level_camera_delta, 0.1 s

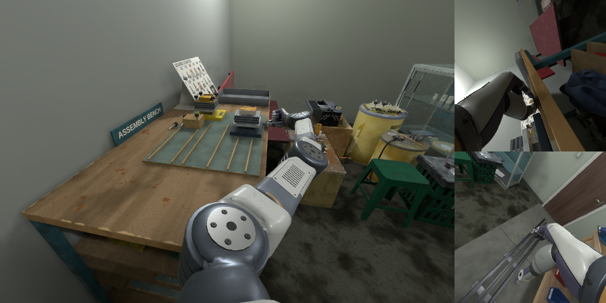R 570 281 -19, 0 100 0, 99 0 12, 96, tips 15 -12 123, 21 106 124, 4 106 125, -13 107 122, -28 104 102. L 202 373 885, -82 33 47, -50 0 -87, 5, tips 14 -32 124, 15 -61 125, 7 -44 67, -10 -41 59, -21 -41 54. Base. Head 83 31. Camera 391, 0 52 85, 100 0 0

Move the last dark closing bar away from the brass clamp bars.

R500500500 L506500495500500500495t501496499i500504499m500500501r500500501l500500500 B500500500
